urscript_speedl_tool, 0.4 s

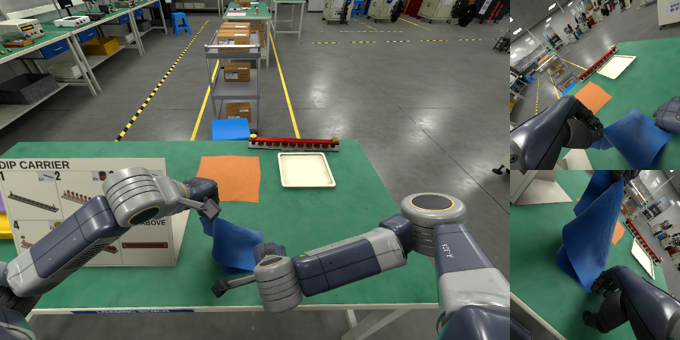R 29 594 237, 11 99 -5, -14 7 99, 39, tips 15 19 125, 21 73 125, 4 74 125, -12 74 121, -28 77 109. L -104 444 320, 11 99 4, -30 7 -95, 0, tips 15 -40 125, 22 -52 126, 4 -50 126, -13 -47 121, -27 -49 110. Base. Head 0 43. Camera 612, 0 68 73, 100 0 0

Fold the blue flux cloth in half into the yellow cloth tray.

speedl(in_tool([0.002, -0.006, 0.001, 0.00, 0.00, 0.00]), a=5) # right
rq_move(153) # right
set_thumb([0.000, 0.000, 0.000]) # right
set_index([0.000, 0.000, 0.000]) # right
set_middle([0.000, 0.000, 0.000]) # right
set_ring([0.000, 0.000, 0.000]) # right
set_little([0.000, 0.000, 0.000]) # right
speedl(in_tool([0.000, 0.000, 0.000, 0.00, 0.00, 0.00]), a=5) # left
rq_move(255) # left
set_thumb([0.000, 0.000, 0.000]) # left
set_index([0.000, 0.000, 0.000]) # left
set_middle([0.000, 0.000, 0.000]) # left
set_ring([0.000, 0.000, 0.000]) # left
set_little([0.000, 0.000, 0.000]) # left
set_base([0.000, 0.000, 0.000])
set_head([0.00, 0.00])
